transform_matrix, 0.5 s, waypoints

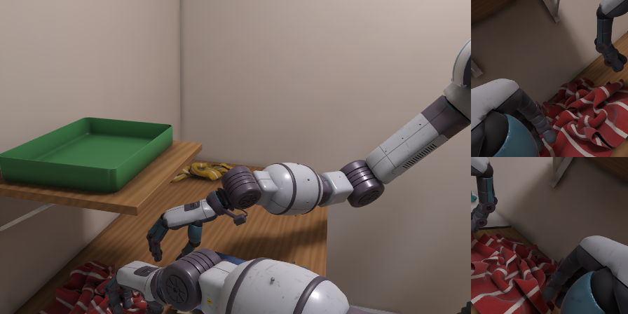R 811 139 83, 28 10 -95, 90 31 30, 35, tips 21 30 153, 30 85 154, 6 86 154. L 807 347 78, 28 -12 -95, -89 33 -31, 35, tips 21 -30 154, 30 -86 155, 6 -86 155. Base. Camera 468 974 669, 20 -92 -33, -97 -23 4
right matrix: -0.328 0.901 0.284 0.811 0.945 0.314 0.097 0.139 -0.001 0.300 -0.954 0.083; gripper: 0.035; thumb: 0.021 0.030 0.153; index: 0.030 0.085 0.154; middle: 0.006 0.086 0.154
left matrix: -0.355 -0.891 0.285 0.807 -0.935 0.335 -0.117 0.347 0.009 -0.308 -0.951 0.078; gripper: 0.035; thumb: 0.021 -0.030 0.154; index: 0.030 -0.086 0.155; middle: 0.006 -0.086 0.155
base: 0.000 0.000 0.000

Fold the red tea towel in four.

right matrix: -0.328 0.935 0.136 0.825 0.945 0.324 0.053 0.138 0.005 0.145 -0.989 0.051; thumb: 0.021 0.031 0.153
left matrix: -0.354 -0.924 0.146 0.823 -0.935 0.348 -0.064 0.348 0.008 -0.159 -0.987 0.047; thumb: 0.021 -0.031 0.153; index: 0.029 -0.085 0.155; middle: 0.006 -0.085 0.155
